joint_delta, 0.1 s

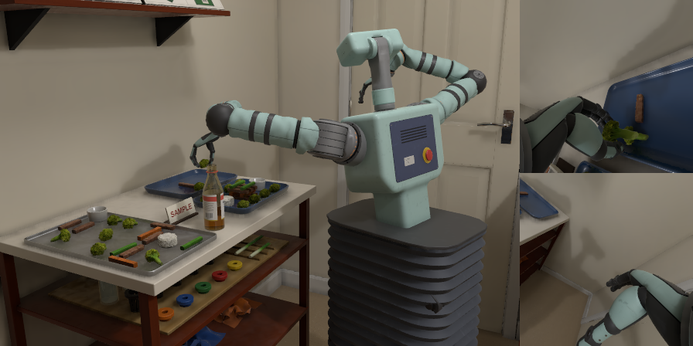R joints 98 124 -49 132 -99 94 -168, 355 -341 277, 0 0 -100, 100 0 0, 81, tips 13 -10 103, 18 89 104, 3 90 105. L joints 99 62 -80 91 108 -123 151, 600 284 102, 0 0 -100, -48 -88 0, 29, tips 13 -17 105, 20 -60 106, 6 -58 105. Torso joints 197. Base. Camera -819 1306 508, 72 -65 -25, -67 -74 -2

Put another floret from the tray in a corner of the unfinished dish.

R500501499500501499500500 L529393486411516485522485t501496500i500503499m500501500 B500500500
